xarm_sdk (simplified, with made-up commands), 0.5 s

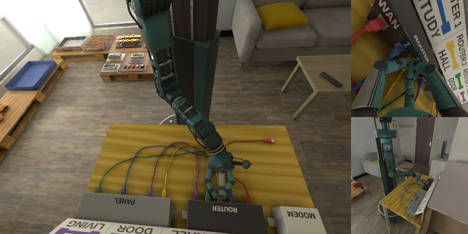R 323 394 46, 77 43 -46, 63 -64 44, 4, tips 0 -15 152, 0 0 149, -13 8 151. Base. Camera 454 368 684, -42 -39 -82, -57 82 -10
arm.set_servo_cartesian([323.1, 394.1, 46.2, 136.6, -50.2, 80.3])
arm.set_gripper_position(22)
arm.move_thumb(0.0, -15.1, 151.8)
arm.move_index(-0.1, -0.1, 149.2)
arm.move_middle(-13.3, 7.7, 150.9)
base.move(0.0, 0.0, 0.0)

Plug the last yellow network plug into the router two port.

arm.set_servo_cartesian([303.8, 385.1, 56.4, 136.7, -50.0, 81.0])
arm.set_gripper_position(201)
arm.move_thumb(0.0, -25.3, 152.4)
arm.move_index(21.2, 12.2, 152.5)
arm.move_middle(-23.1, 13.5, 152.9)
